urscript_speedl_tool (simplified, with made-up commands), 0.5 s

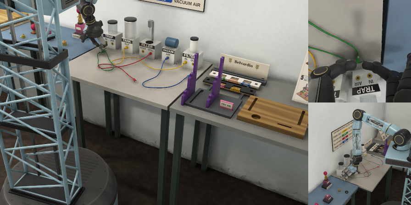R -299 792 1926, 18 94 30, -70 -10 71, 12, tips 0 -20 157, 30 124 158, 0 16 159, -30 122 160. Camera 830, 1 52 86, 100 -3 0

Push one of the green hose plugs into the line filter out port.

speedl(in_tool([0.020, -0.005, 0.053, -0.03, 0.01, -0.10]), a=5)
rq_move(232)
set_thumb([0.000, 0.001, 0.002])
set_index([0.000, 0.000, 0.000])
set_middle([0.000, 0.004, 0.002])
set_ring([0.000, 0.000, 0.000])
